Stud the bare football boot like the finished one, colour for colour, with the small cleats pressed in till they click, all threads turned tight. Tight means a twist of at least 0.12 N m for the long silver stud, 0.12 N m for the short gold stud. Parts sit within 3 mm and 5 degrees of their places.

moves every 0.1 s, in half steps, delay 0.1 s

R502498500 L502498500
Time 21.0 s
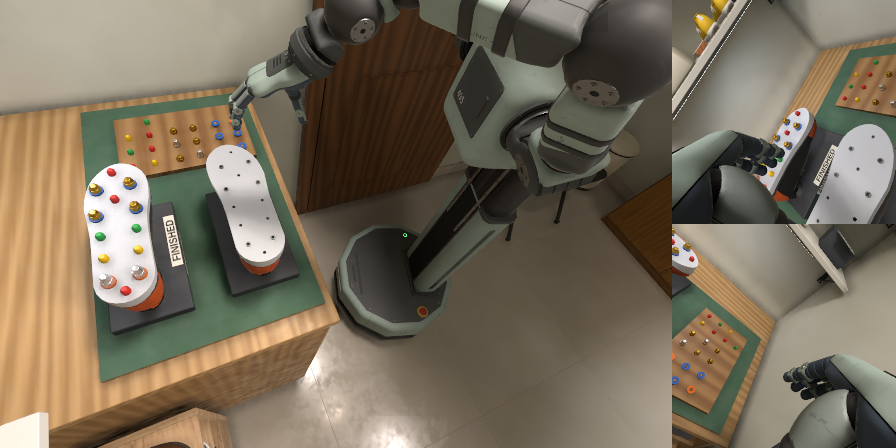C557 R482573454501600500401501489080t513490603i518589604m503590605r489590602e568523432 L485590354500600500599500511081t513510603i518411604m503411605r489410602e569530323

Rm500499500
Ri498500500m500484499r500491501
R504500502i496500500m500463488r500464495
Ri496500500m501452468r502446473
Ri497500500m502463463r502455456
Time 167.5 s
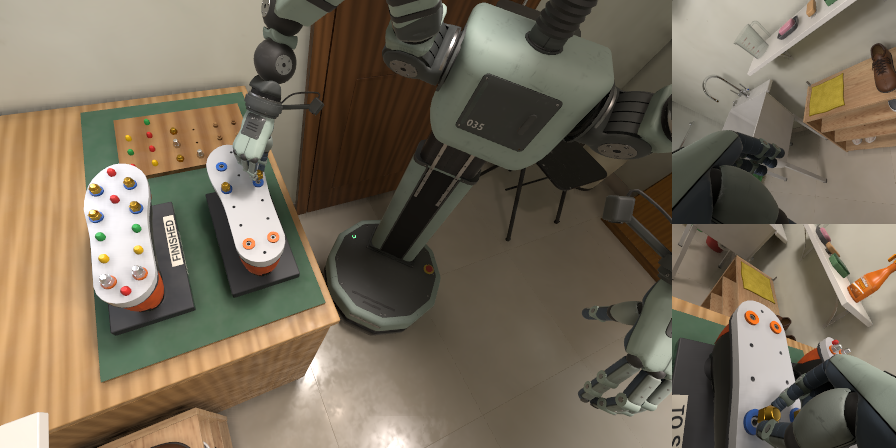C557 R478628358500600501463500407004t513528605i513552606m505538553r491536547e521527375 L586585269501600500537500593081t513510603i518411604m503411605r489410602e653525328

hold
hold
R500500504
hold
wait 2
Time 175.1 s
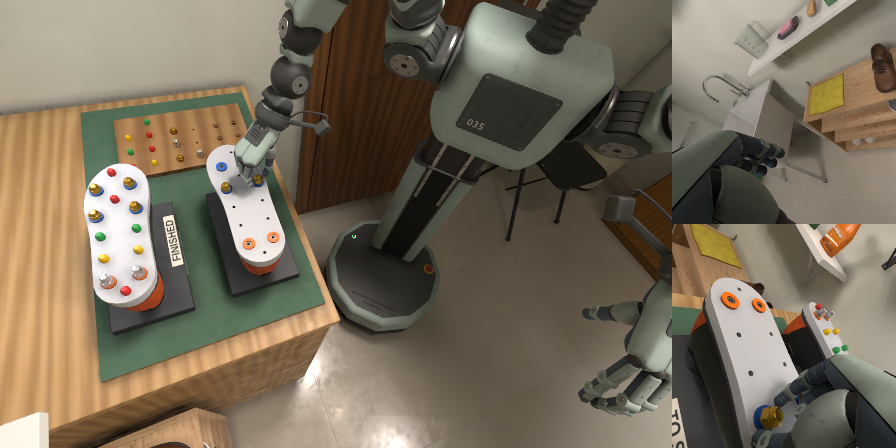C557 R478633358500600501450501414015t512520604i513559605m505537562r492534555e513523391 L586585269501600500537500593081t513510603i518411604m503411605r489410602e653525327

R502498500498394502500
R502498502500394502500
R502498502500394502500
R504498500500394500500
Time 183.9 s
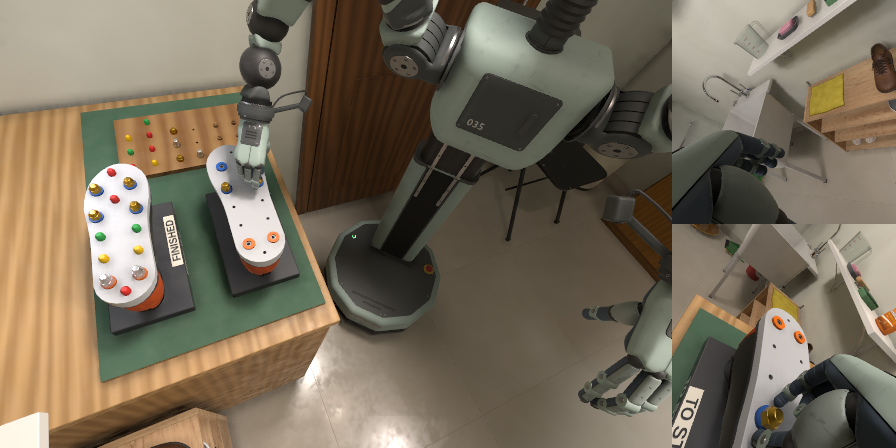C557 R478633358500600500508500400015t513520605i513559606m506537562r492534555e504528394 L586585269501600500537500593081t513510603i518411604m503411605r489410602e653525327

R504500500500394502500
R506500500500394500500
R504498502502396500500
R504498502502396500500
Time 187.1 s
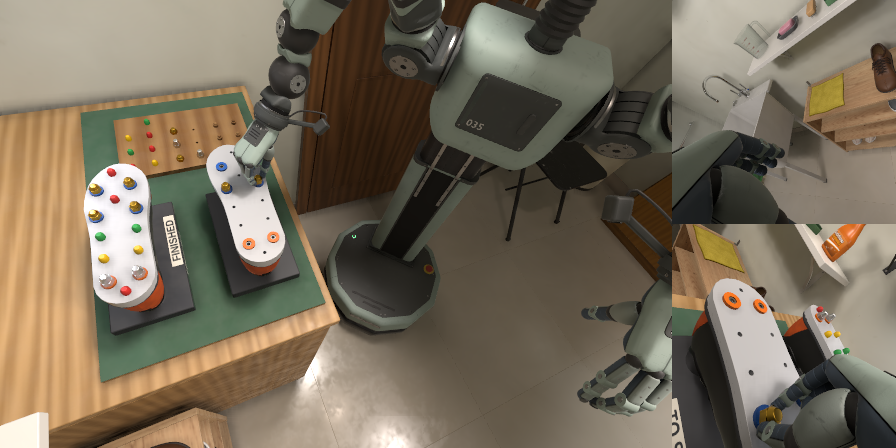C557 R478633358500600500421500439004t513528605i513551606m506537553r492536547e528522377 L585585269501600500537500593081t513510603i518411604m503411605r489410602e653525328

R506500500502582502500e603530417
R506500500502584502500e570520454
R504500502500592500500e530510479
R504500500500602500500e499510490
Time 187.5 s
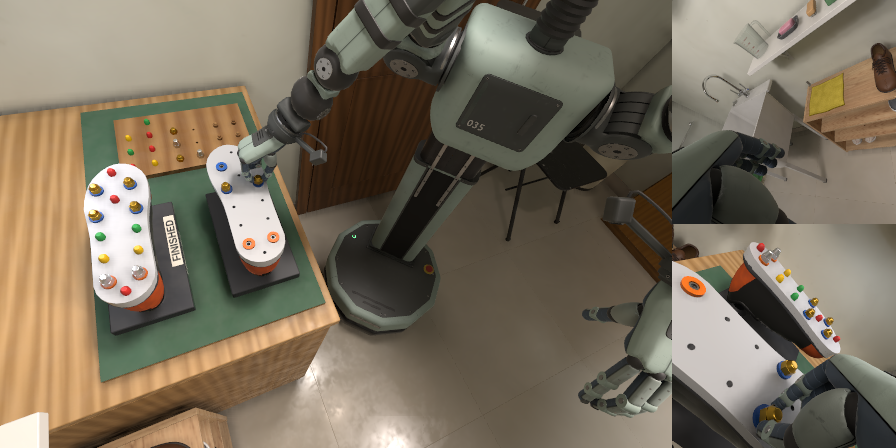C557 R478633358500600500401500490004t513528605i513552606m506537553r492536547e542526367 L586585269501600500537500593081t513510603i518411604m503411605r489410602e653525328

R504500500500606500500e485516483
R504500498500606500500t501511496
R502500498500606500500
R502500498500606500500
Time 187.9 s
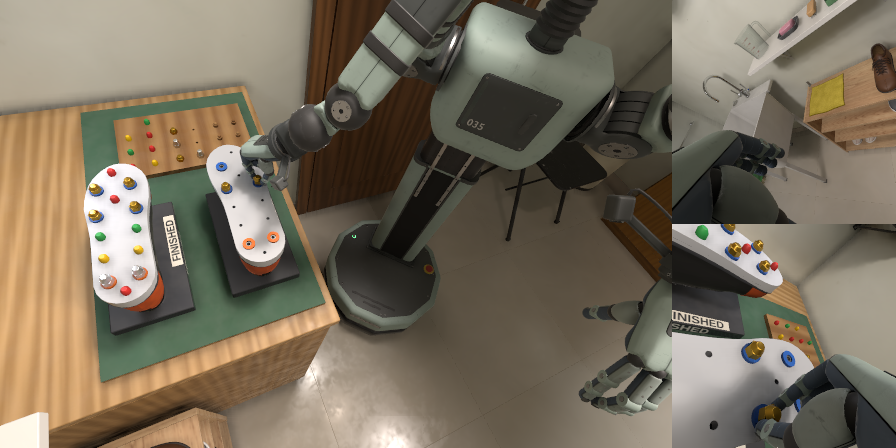C557 R478633358499600500424500565004t514528605i513552606m506537553r492536547e537530363 L586585269501600500537500593081t513510603i518411604m503411605r489410602e653525327

R502500500500604498500
R502498500500604498500
R502498500500604498500
R502500500500604500500
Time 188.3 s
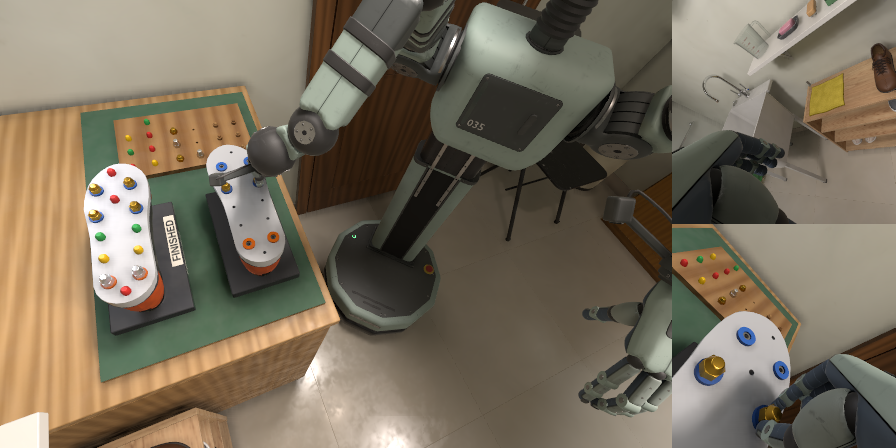C557 R478633358499600500494500600004t514528604i513552606m506537553r492536547e521536363 L586585269501600500537500593081t513510603i518411604m503411605r489410602e653525328

R502500502500606500500
R502498502498606500500t501508498i502490497
R500500504498604498500t500502499i500497499
R500500504500594498500t499500500i500501500
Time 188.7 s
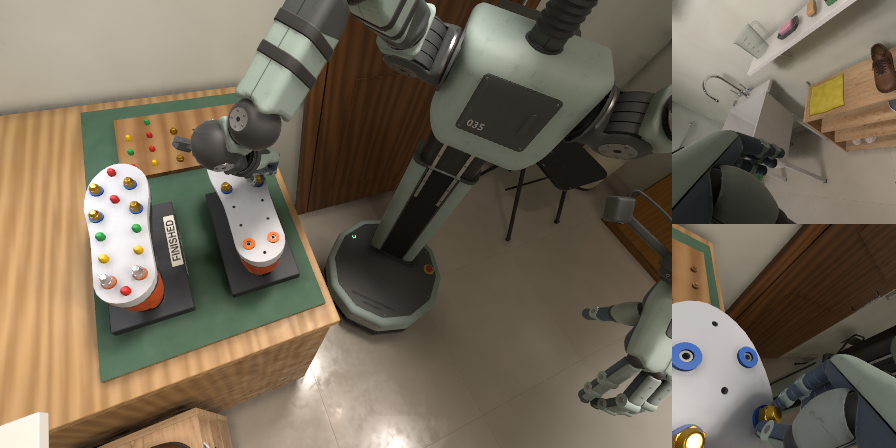C557 R478633358499600500568500574004t514527604i513552606m506537553r492536547e500541378 L586585269501600500537500593081t513510603i518411604m503411605r489410602e653525328

R500498504500556500500t500499500
R502498502i500501500
Rt501499500i500501500
Rt501497500i499503500
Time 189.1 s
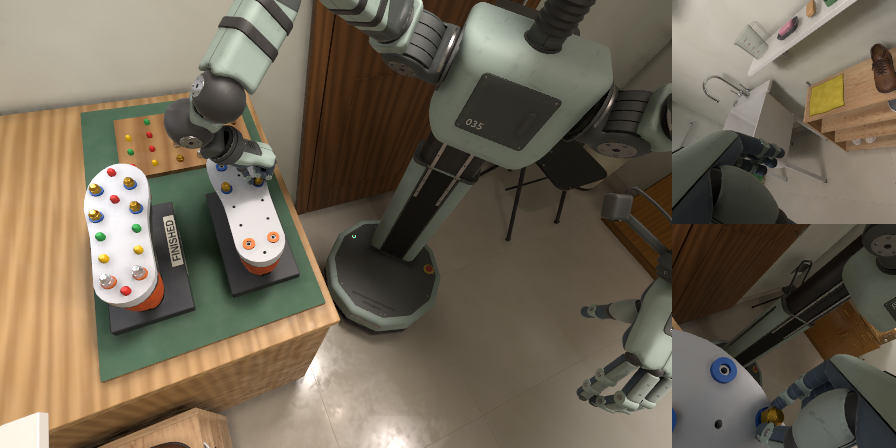C557 R478633358499600500589500546007t513526605i513554606m506537553r492536547e493543385 L585585269501600500537500593081t513510603i518411604m503411605r489410602e653525327

R504498502500500500500t500493500i499506500m500499502r500499503
Rt500495500m500499506r500499504
Ri500503500m499500505r500500505
Rm499500505r500499505
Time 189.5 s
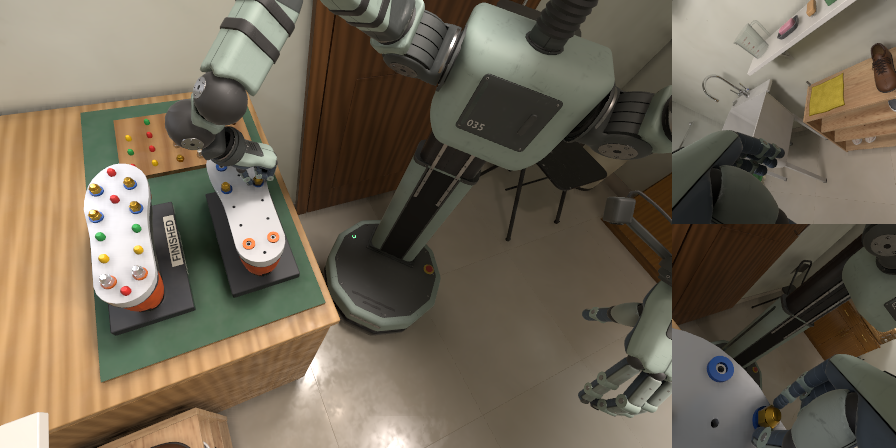C557 R478633358499600500589500546015t513520605i512559606m506536557r492535550e493543385 L586585269501600500537500593081t513510603i518411604m503411605r489410602e653525328

R502500502500476500500i501499499m500500504r500499504
R502500500500434502500t499500500m500500504r500499503
R506498498500404502500m500500502r500500502
R508496499500396502500m500500502
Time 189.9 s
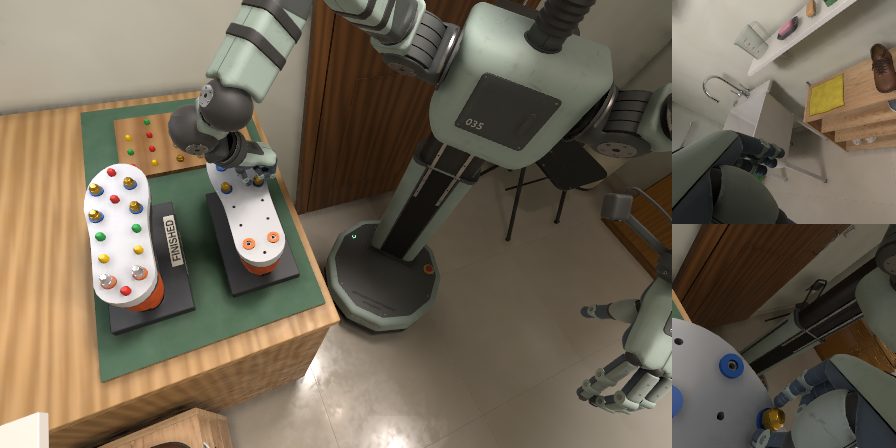C557 R477634358499600500569501572014t513520605i513558605m505536561r492534554e504540373 L585585269501600500537500593081t513510603i518411604m503411605r489410602e653525327

R504496502500396502500r500500501
R502498506500396500500
R500498506502396500500
R500498504500396502500
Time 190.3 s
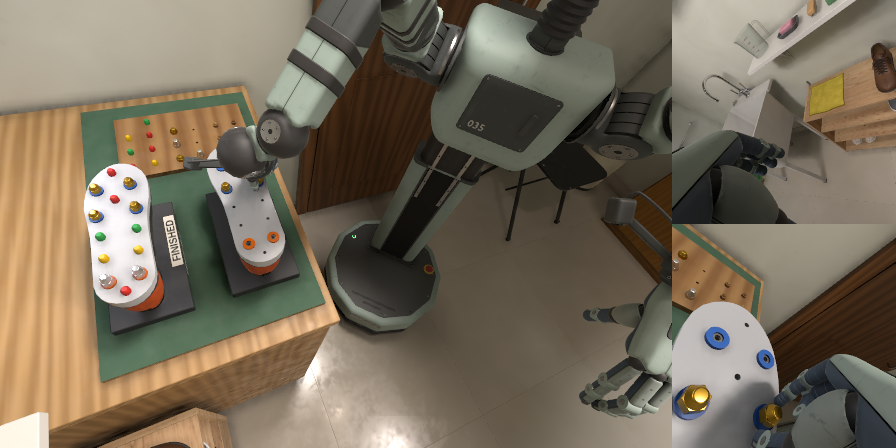C557 R478633358500600500496500600014t512520605i513558605m505536563r492534555e524534363 L586585269501600500537500593081t513510603i518411604m503411605r489410602e653525328

R502500500500396502500
R502498500500398500500
R500498502500398500500
R500498502500396502500
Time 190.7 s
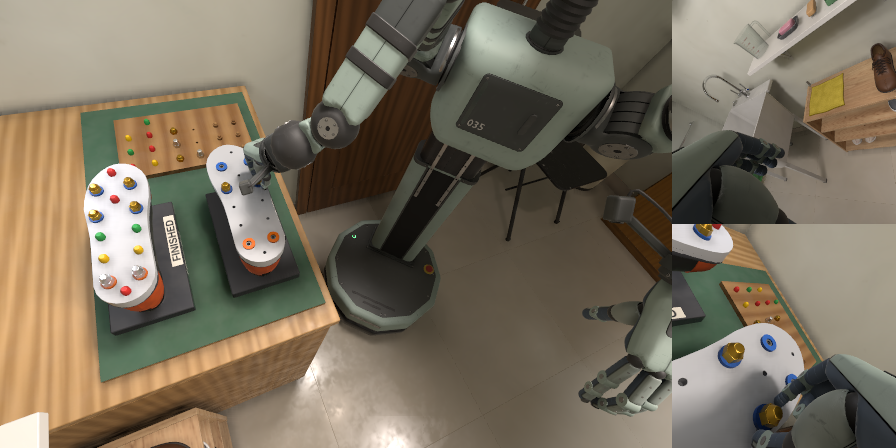C557 R478633358500600500426500567014t512520605i513558605m505536563r492534555e538529365 L586585269501600500537500593081t513510603i518411604m503411605r489410602e653525328

R500498502500396500500e499474534
R498500502500396500500
R498500502500400500500
R498498500500408500500e434476572
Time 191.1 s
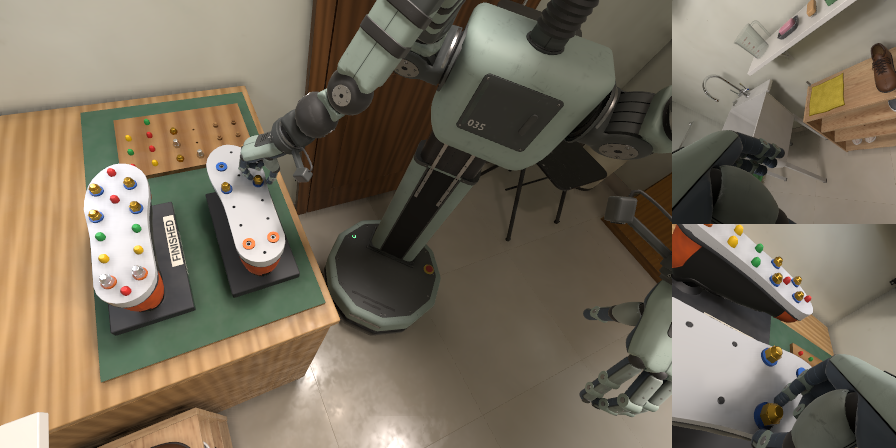C557 R479633358500600501400500495014t512520605i513558605m505536563r492534555e533522375 L586585269501600500537500593081t513510603i518411604m503411605r489410602e653525327

R498498500498414500500e437486565
R500500502500416500500e444496553
R502498502500418502500e443506543
R502498500498414500500e441514535
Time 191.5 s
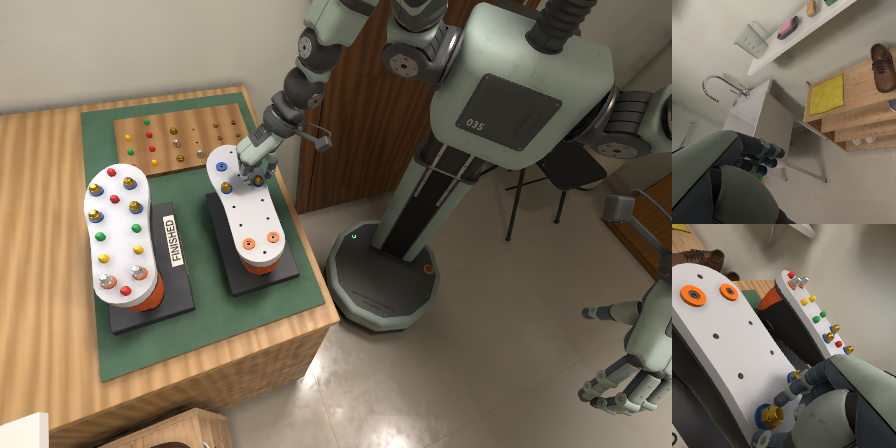C557 R478633358500600501423500436014t512520605i513558605m505536563r492534555e520520388 L586585269501600500537500593081t513510603i518411604m503411605r489410602e653525327

R500498500500404500500e438524523
R500498502500396502500e438528523
R502498502498394502500
R502500502498394500500
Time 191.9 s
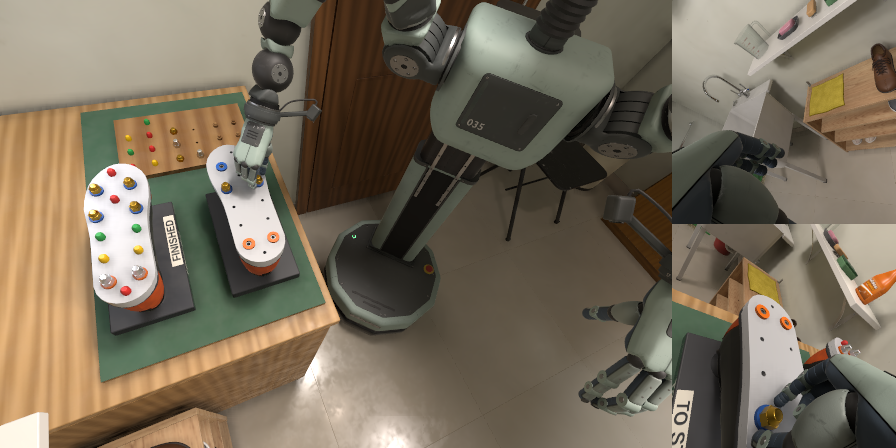C557 R478633358499600501486501401014t512520605i513558605m505536563r492534555e507526394 L586585269501600500537500593081t513510603i518411604m503411605r489410602e653525327

R502498502500394500500
R504498500500396502500
R504498500500396502500
R504498502502396500500
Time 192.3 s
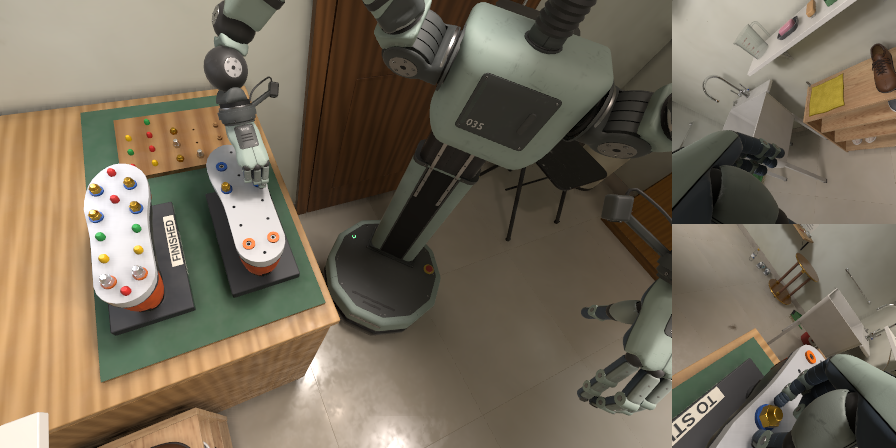C557 R478633358499600500562501421014t512520605i513558605m505536563r492534555e498535391 L585585269501600500537500593081t513510603i518411604m503411605r489410602e653525327

R504500502502398500500
R504500502502398500500
R504498502502398502500
R504498502500396502500t500504500i499498500
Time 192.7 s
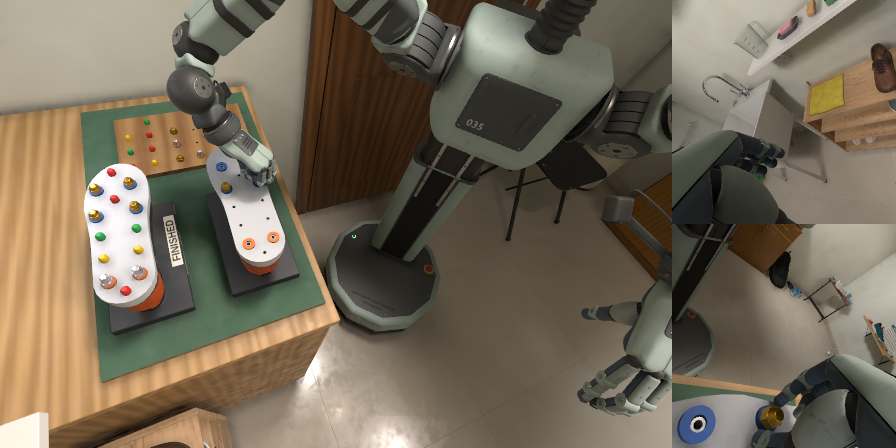C557 R478633358499600500599501489014t512520605i513558605m505536563r492534555e496543381 L585585269501600500537500593081t513510603i518411604m503411605r489410602e653525327

R504498502500396500500t500505500i499496500
R506498501502418500500t500505500i500496500e537512443
R506498501502460500500t500505500i500496500
R504498504500490500500t500505500i500496500
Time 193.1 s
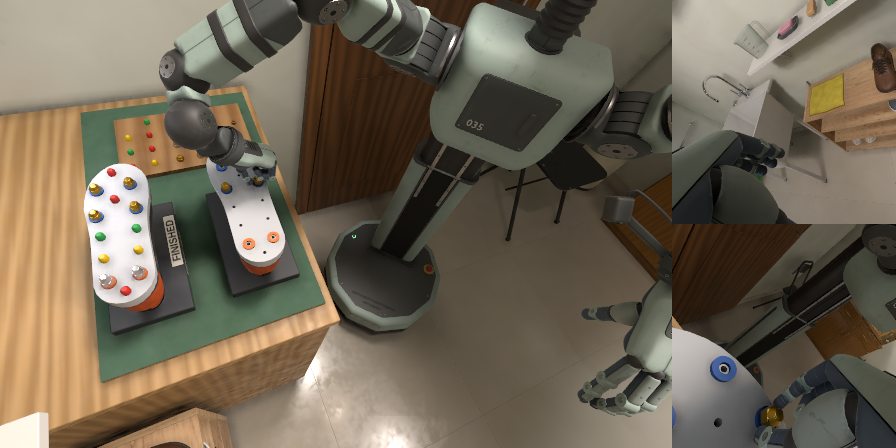C557 R478633357499600501584500554008t512525605i513555605m505536563r492534555e502546369 L586585269501600500537499593081t513510603i518411604m503411605r489410602e653525328

Rt500505500i500496500
Rt500500499i500496500
Rt501503499i500499500
R502498502500520500500t502507498i501495499m500501499r500500499
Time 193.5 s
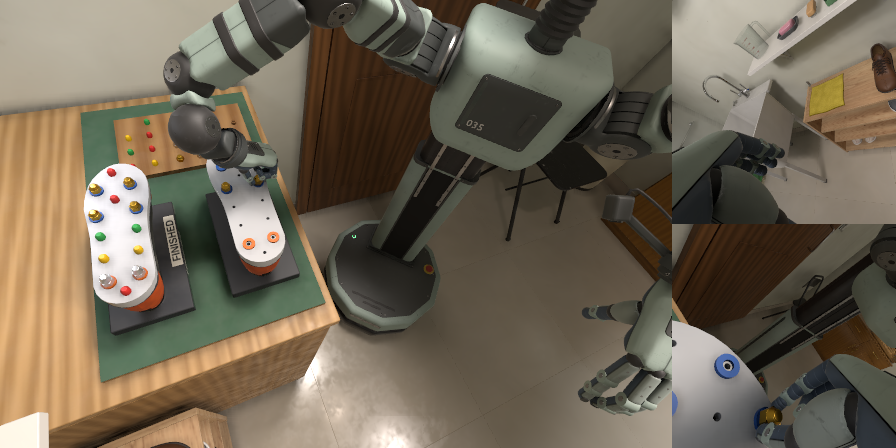C557 R478633358500600500584500555006t512526605i513552606m505536563r492534555e503546369 L586585269501600500537500593081t513510603i518411604m503411605r489410602e653525328

R502498502500562500500t502512497i501491497m500500497r500500497
R502498504498594500500t502513496i502489496
R502498506498604500500m500500497
R502498504498602500500t502513496m500500497r500500498
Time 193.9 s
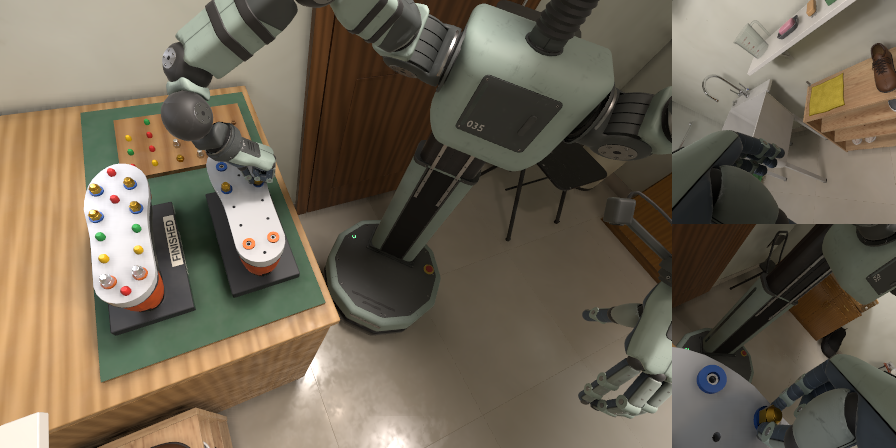C557 R478633358499600500600501496003t511528604i513552605m506536560r492534553e495542383 L585585269501600500537500593081t513510603i518411604m503411605r489410602e653525328

R504498502500604500500t504512497r500500498
R504498502500604500500i501489496m500500497r500500498e510464545
R504498502500604500500
R504498502500604500500m500500497r500500498
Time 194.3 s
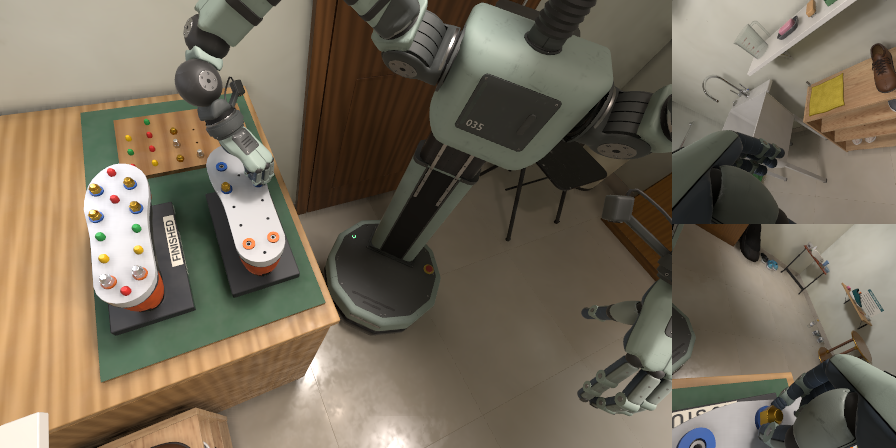C557 R478633358500600501574501433003t511528605i513552605m506537557r492534551e497534394 L586585269501600500537500593081t513510603i518411604m503411605r489410602e653525327

R504498502498604500500
R504498502500604500500
R504498502500604500500t504513496m500501498r500501498e550466478
R504498502500604502500e567474432
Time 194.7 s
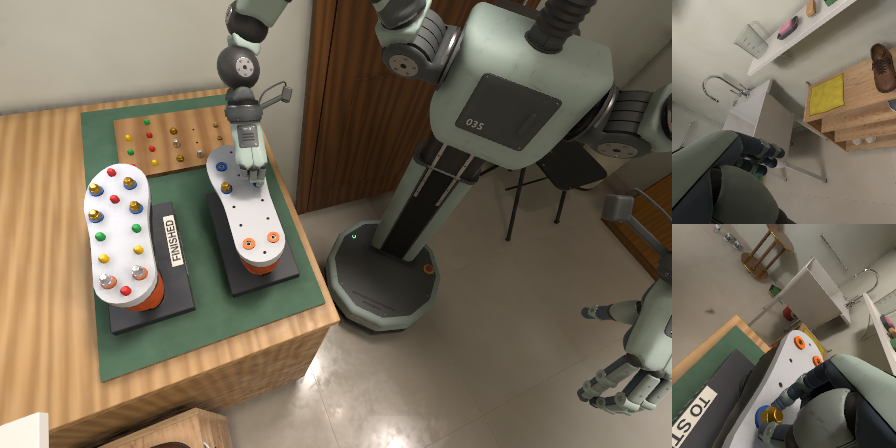C557 R478633358500600500504500400003t511528605i513552605m506537555r492534549e506526397 L586585269501600500537500593081t513510603i518411604m503411605r489410602e653525327

R504498502502604502500e583480411
R504498500500600500500
R504498500500590502500t504511497i502489497r500501499
R504498502500582502500
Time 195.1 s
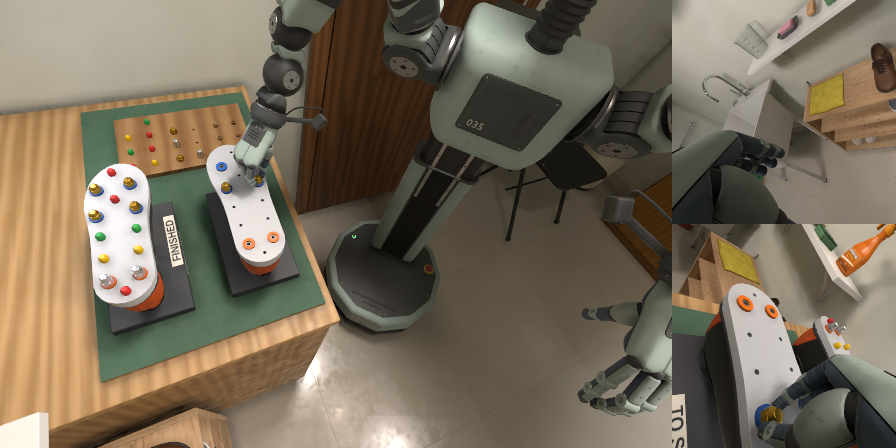C557 R478633358500600500433500425004t511529604i513552605m506538553r492535548e525523378 L586585269501600500537500593081t513510603i518411604m503411605r489410602e653525327

R504500502500580502500e607524417
R504500500500580500500e584520449
R502500500500584500500e552512474
R502500500502594502500e519506488
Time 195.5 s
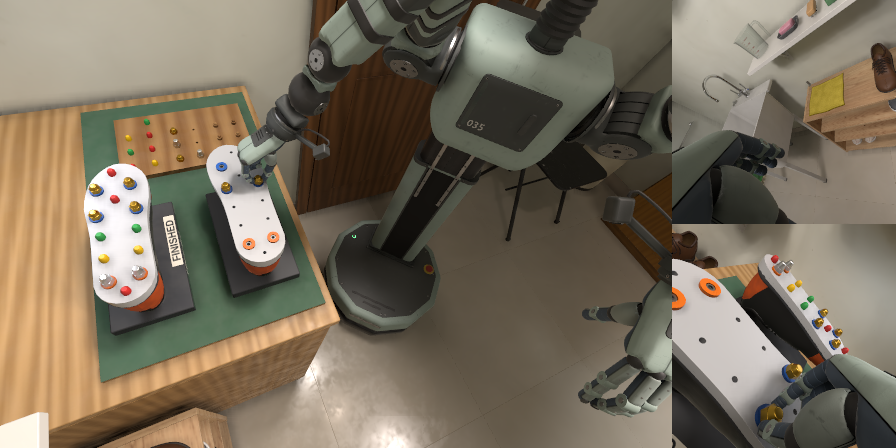C557 R478633358500600500401500486003t513529604i513553605m506538553r492536547e542526367 L586585269501600500537500593081t513510603i518411604m503411605r489410602e653525328

R502498500502602502500e505512484
R500498500500604500500e482518481
R502500500500604500500t501510497i501487496
R502500500500606500500
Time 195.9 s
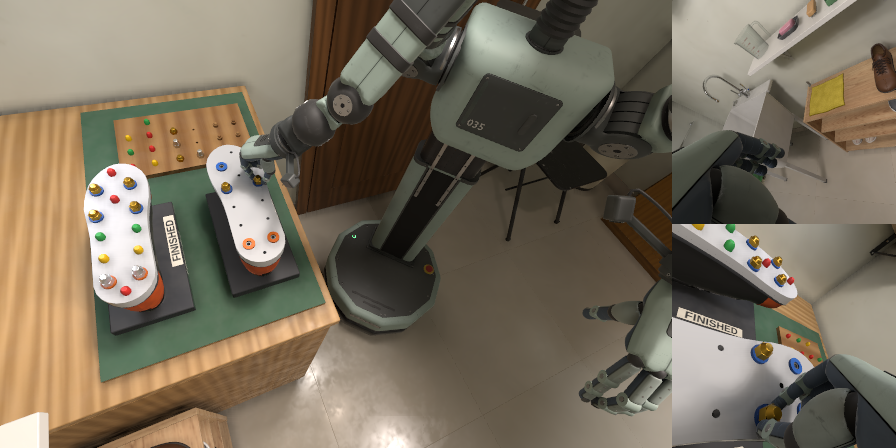C557 R478633358500600500414500551004t513529605i513553605m506538553r492536547e539529364 L586585269501600500537500593081t513510603i518411604m503411605r489410602e653525328

R502500500500604500500
R502500502500604500500
R502498502500604500500
R502498502500604498500
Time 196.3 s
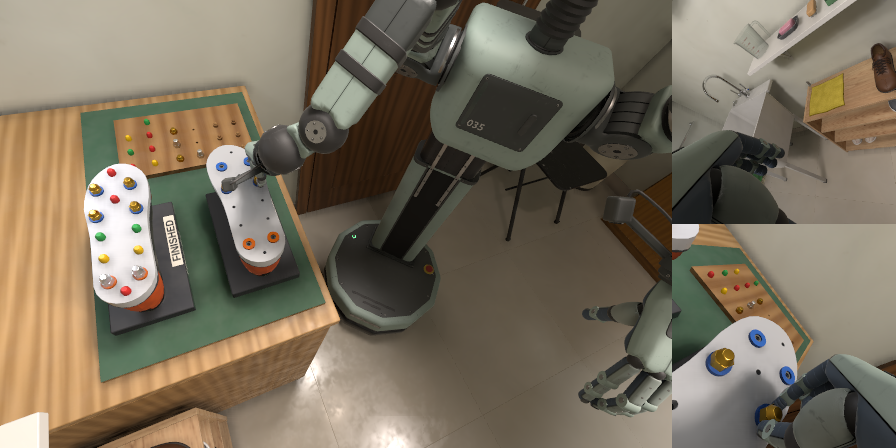C557 R478633358499600500487500599004t513529605i513553605m506538553r492536547e525535362 L586585269501600500537500593081t513510603i518411604m503411605r489410602e653525328

R502500502500604498500
R502500504500604500500
R500498504500604500500t501507498i501492498
R500500504498602498500t500502500i500498500
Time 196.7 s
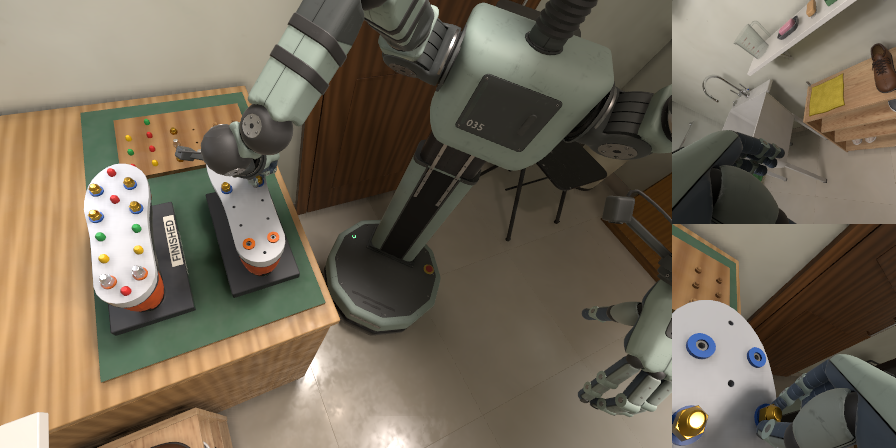C557 R478633358499600501554500584004t513528605i513552605m506538553r492536547e504540373 L586585269501600500537500593081t513510603i518411604m503411605r489410602e653525328

R502500504498590498500t500500499i500501500
R502498504500552500500t500499500i500501500
Ri500501500
Rt501500500i500502500
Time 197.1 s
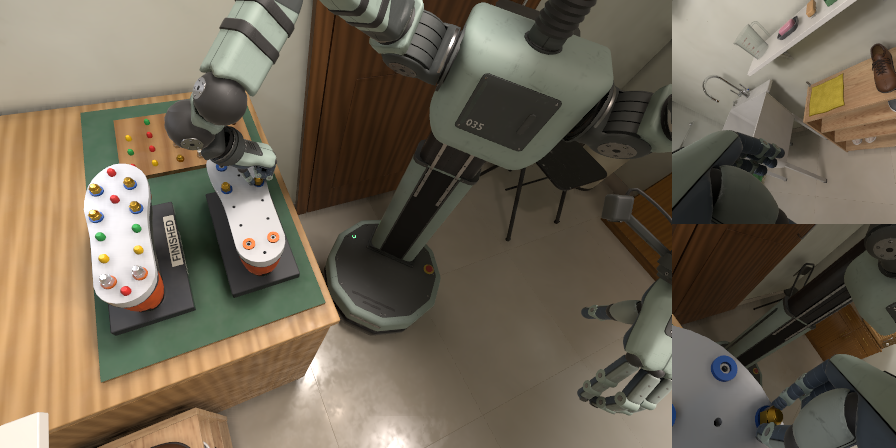C557 R477634358500600500589500546007t512526605i513554606m506538553r492536547e493543385 L585585269501600500537500593081t513510603i518411604m503411605r489410602e653525328

Rt501497500i500504500
Rt501493499i500506499m500500503r500499503
Ri500504500m500499506r500498505
Rt500496500i500501500m500498506r500498507
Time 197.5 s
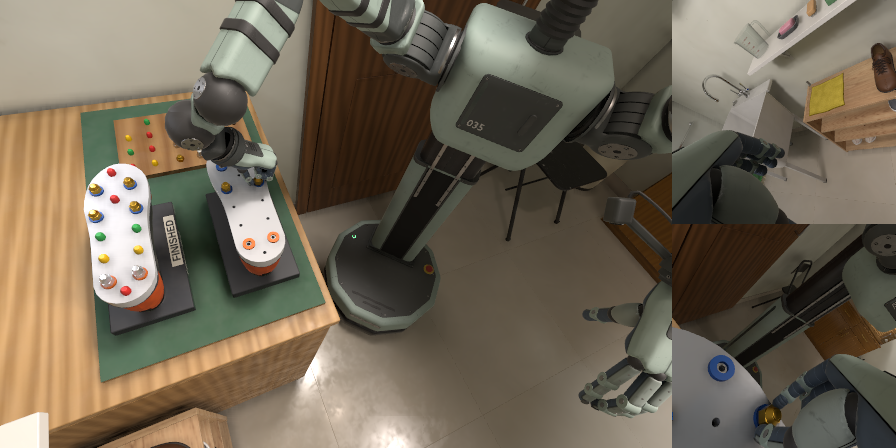C557 R478634358499600501589500546013t513522605i513558605m506537554r492535548e493543385 L586585269501600500537500593081t513510603i518411604m503411605r489410602e653525328

R502498502500498500500m500499506
R502498502500464500500r500500504
R504500500500422502500t500501500
R506498498500402502500
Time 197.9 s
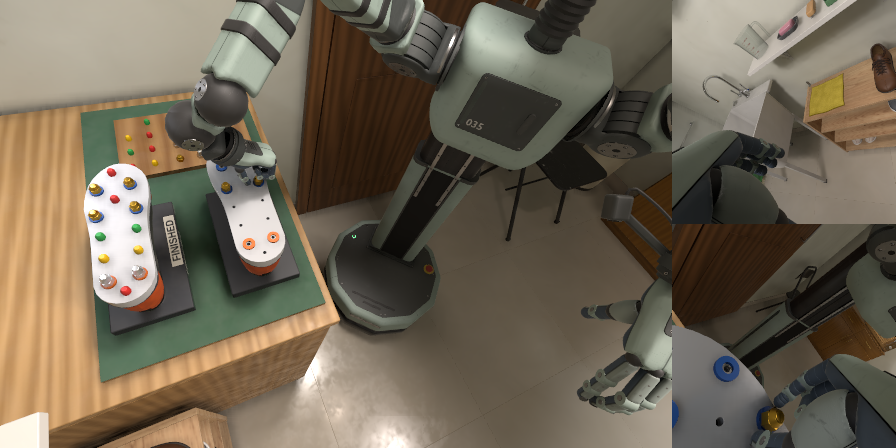C557 R477634358499600500578500563015t513519605i513558606m506536561r492534555e501541376 L585585269501600500537500593081t513510603i518411604m503411605r489410602e653525328

R506498500500398502500m499501501
R504498504500398502500
R502498506500398500500
R502498504500398500500e576478478
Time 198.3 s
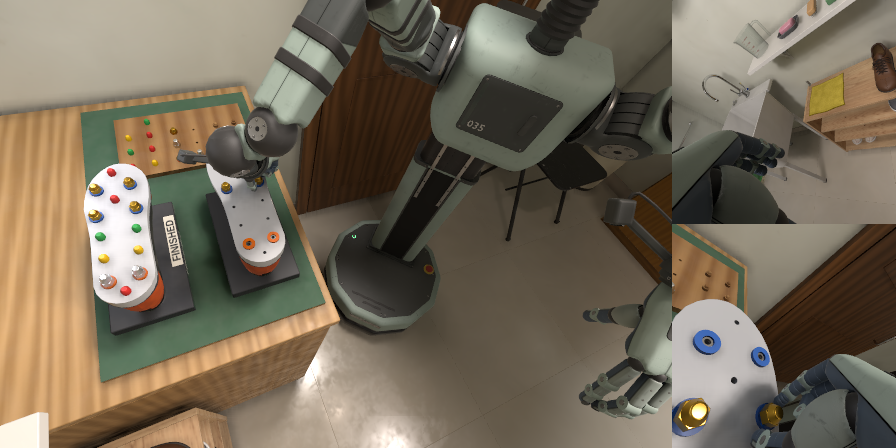C557 R478634358499600500511500599015t513520605i513558606m505537562r492534555e520536364 L586585269501600500537500593081t513510603i518411604m503411605r489410602e653525328

R502498502500398502500
R500498502502398502500
R500498502502398500500
R502498502500398500500
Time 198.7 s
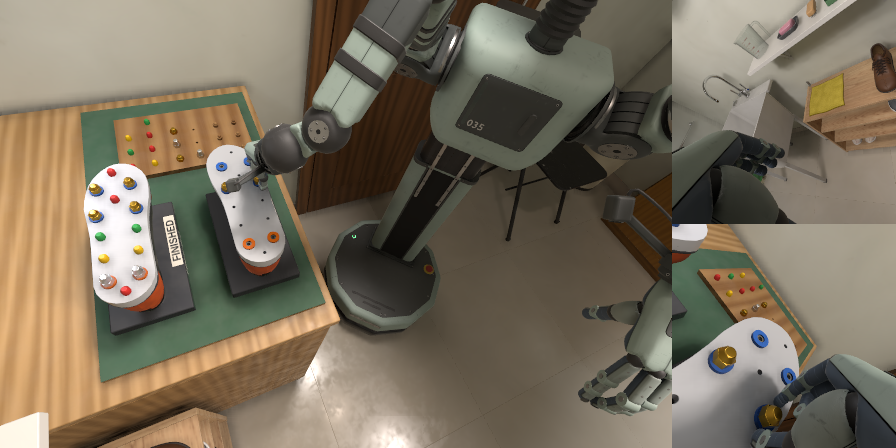C557 R478633358500600501430499572015t513520605i513558606m505537562r492534555e535530364 L586585269501600500537500593081t513510603i518411604m503411605r489410602e653525328

R500498502498398500500
R500500502500398500500
R498500502500398500500
R498498500498402500500
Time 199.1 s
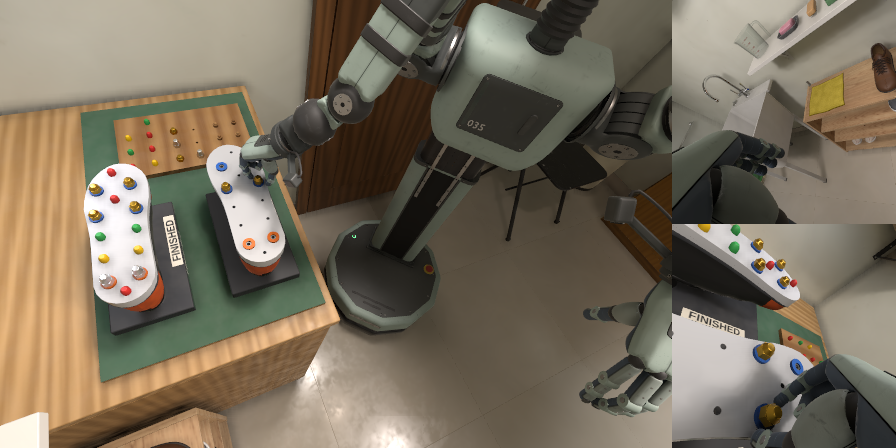C557 R479633358500600501400500502015t513520605i513558606m505537562r492534555e535524372 L586585269501600500537500593081t513510603i518411604m503411605r489410602e653525328

R500498500498408500500e430476574
R500500502500414502500e437488565
R500500502500416502500e442498555
R500498502500416500500e445508543
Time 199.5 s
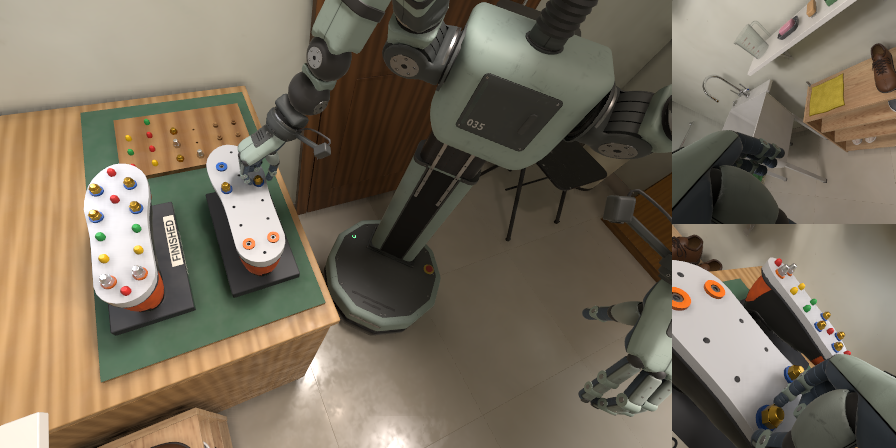C557 R478633358500600500420500440015t513520605i513558606m505537562r492534555e522520387 L586585269501600500537500593081t513510603i518411604m503411605r489410602e653525327

R500498500500410500500e442516531
R500498500500402500500t500501500i500498500e441526519
R500498500498398502500t500505500i500495500
R502498500498400502500i500494500
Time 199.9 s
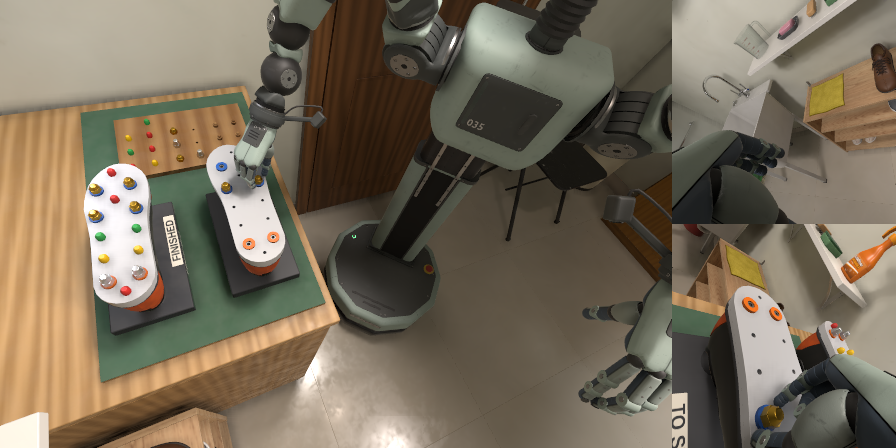C557 R478633358500600501469501405014t513521605i513558606m505537562r492534555e509525393 L586585269501600500537500593081t513510603i518411604m503411605r489410602e653525327

R502498502500432500500t499505500i500494500
R504498504500472500500t499505500i500494500
Rt500505500i500498500
Rt500505500i500499499
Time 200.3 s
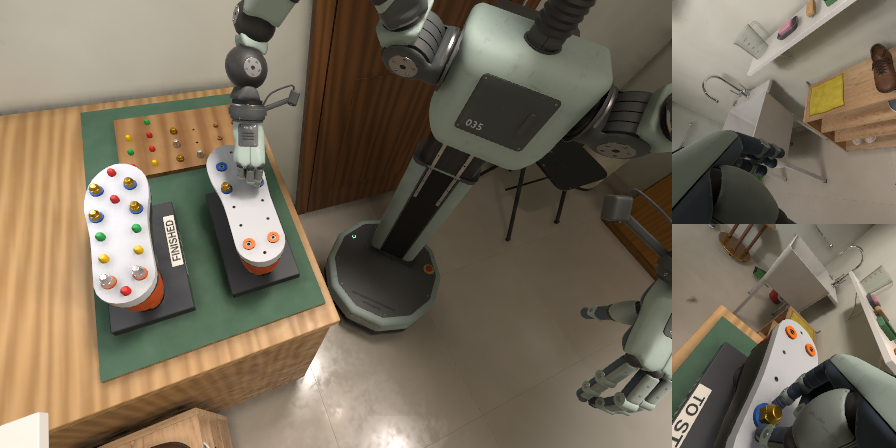C557 R478633358499600500510500401005t512527605i513553606m505537562r492534555e504527396 L586585269501600500537500593081t513510603i518411604m503411605r489410602e653525328

Rt501502499i501494498
R502498502500504500500t501506498i502489497m500500499r500500499
R502498500500534500500t502510497i503485496m500500497r500500497e515492487
R504498500500570500500t502511496i503485495
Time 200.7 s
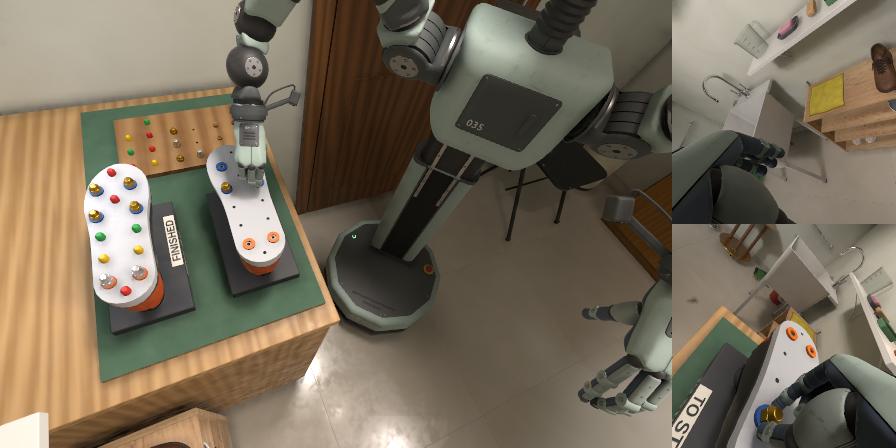C557 R478633358500600500505500400004t512528605i513552606m505537562r492534555e506526395 L585585269501600500537500593081t513510603i518411604m503411605r489410602e653525328

R504498502500590500500m500500497
R506498501500594500500t502512496i501487496m500500497r500500498
R504498502500588500500r500500498
R504498502500582500500t504512497m501500497r500500498
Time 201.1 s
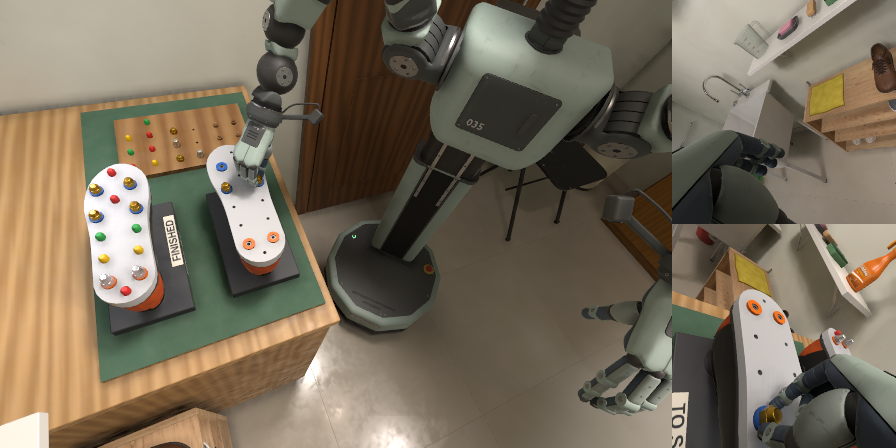C557 R478633358500600500436500423004t511528604i514551606m505537558r492534551e520522383 L586585269501600500537500593081t513510603i518411604m503411605r489410602e653525327

R504500502500580500500
R504500502500580500500m500500498r500500498e605526413
R504500502500580500500t504512496m500500498e582522447
R504500502500586500500e548514474
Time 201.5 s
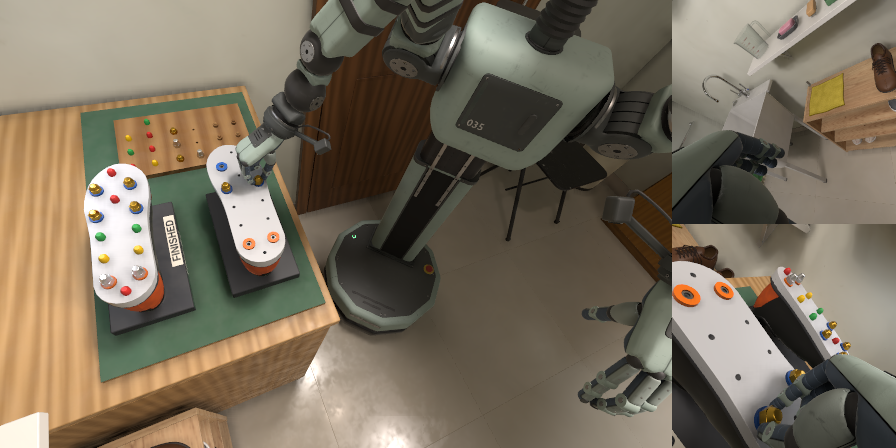C557 R478633358499600500406500465004t512528605i514551606m505537555r492534550e540526367 L586585269501600500537500593081t513510603i518411604m503411605r489410602e653525328

R502500502500592500500m500500498r500501498e517508487
R502500502500594500500e493508489
R502500500500596500500t502508498i501489497
R502500500498596500500t500503499i500497499r500499501
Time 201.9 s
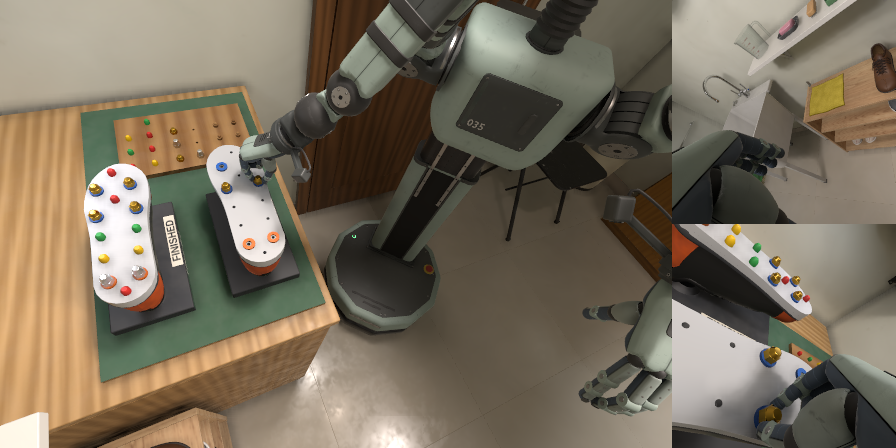C557 R478633358499600501405499532004t513528604i514551606m505537553r492535547e542528364 L586585269501600500537500593081t513510603i518411604m503411605r489410602e653525327

R504498500498588500500t499500500i500501500m500500501
R502500500500554498500i500501500
R502500502500518498500t501499500i500501500
Rt501499500
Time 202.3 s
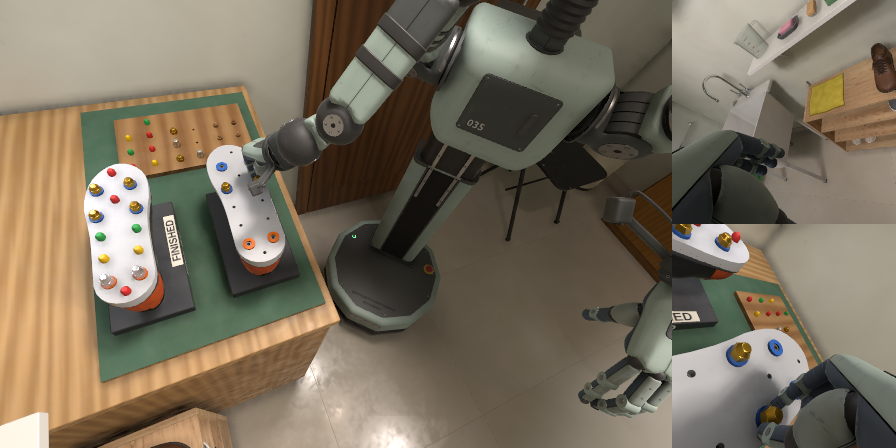C557 R478633358499600501434499575006t511527605i514554607m505537554r492534549e538531362 L586585269501600500537500593081t513510603i518411604m503411605r489410602e653525327

R504500504500500500500t501497500i500502500
Rt501493500i500506499m500500502r500500502
Ri499506498m500499504r500500504
Rt500496500m500500505r500500505
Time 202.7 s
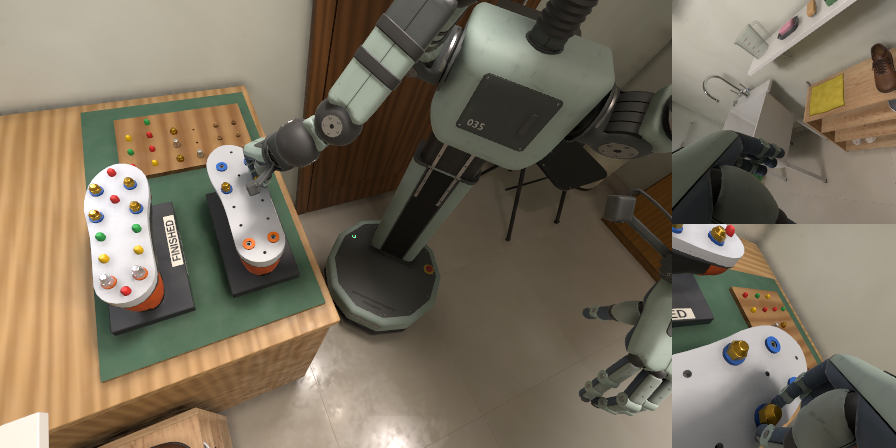C557 R478633358499600501434499575012t513523605i514557606m505537555r492534550e538531362 L586585269501600500537500593081t513510603i518411604m503411605r489410602e653525328

R500498502500498500500i499501500m500500505r500500504
R498498504500470500500i500499500m500500504r500500503
R498498504500436500500m500500503
R500498504500420502500i500498500
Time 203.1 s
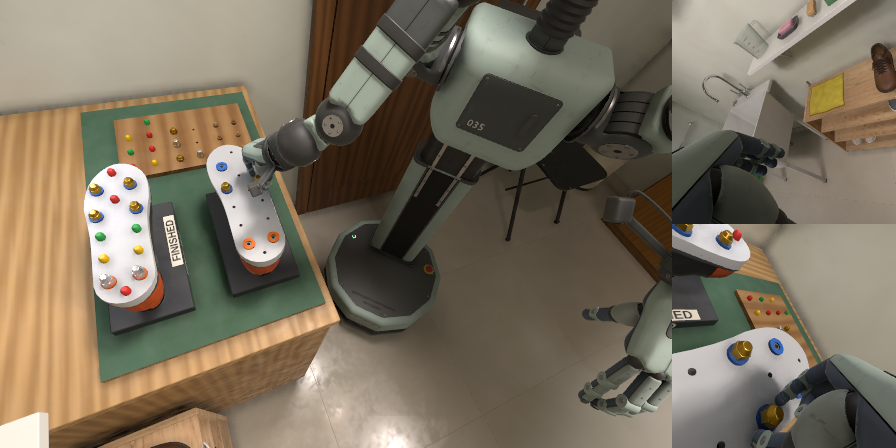C557 R478633358500600501423499563016t513520605i513560605m505537561r492534554e540529363 L586585269501600500537500593081t513510603i518411604m503411605r489410602e653525328

R502498502500416500500r500500501
R500498502500416500500
R498500502498416500500t500501500
R498500502500416500500t500505500i500496500
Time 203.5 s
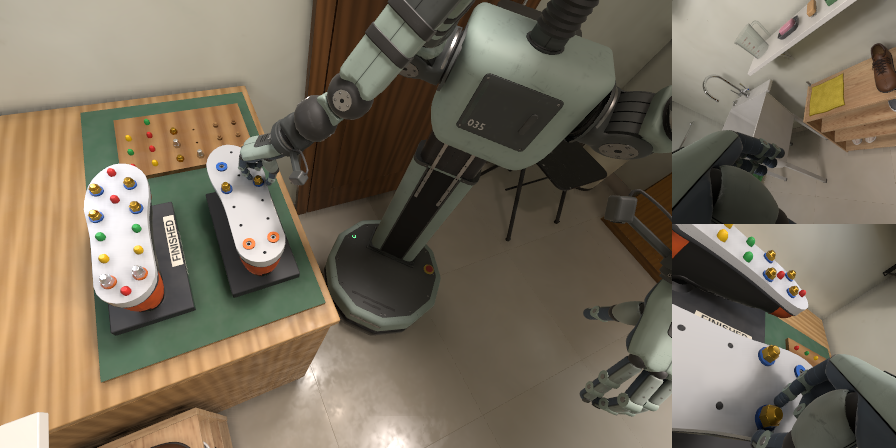C557 R478633358499600501400499505015t513520605i513559605m505537562r492534555e538524370 L586585269500600500537500593081t513510603i518411604m503411605r489410602e653525327

R498498502500418500500i500495500
R500498502500444500500t500505500i500495500
R500498504500478502500t500505500i500495500
Rt500505500i500495500
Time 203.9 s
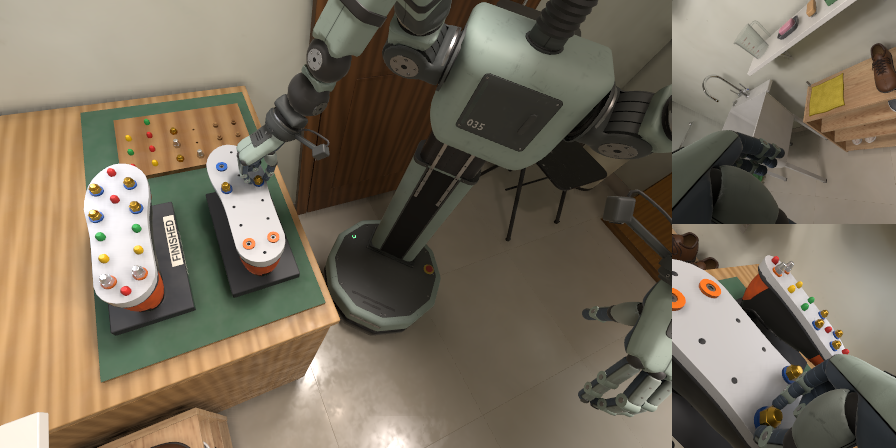C557 R478633358500600500409500458008t513525605i513554605m505537562r492534556e527521381 L585585269501600500537500593081t513510603i518411604m503411605r489410602e653525327

Rt500503500i501495500
R504498500500500500500t501509497i502491497r500500499
R502500500500502500500t503520492i504480491m500500498r500500498
R502500502500528498500t505530485i506471484m500500497r500500497
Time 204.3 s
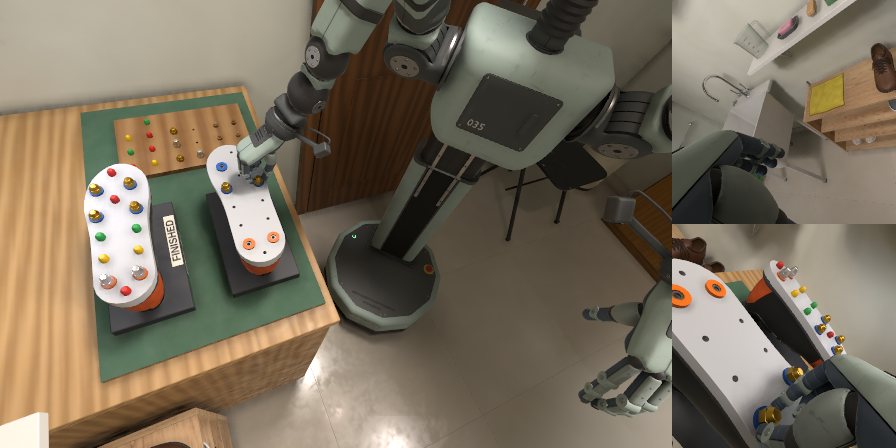C557 R478633358499600501409499458004t512528604i515551605m505537562r492534555e527521380 L586585269501600500537500593081t513510603i518411604m503411605r489410602e653525327

R504498500500560498500t505530485i505471484
R504498498500568502500t505530485i503471484m500500497r500500498
R504498500500558502500t507530485m500500497r500500498
R502498504498550500500r500500498
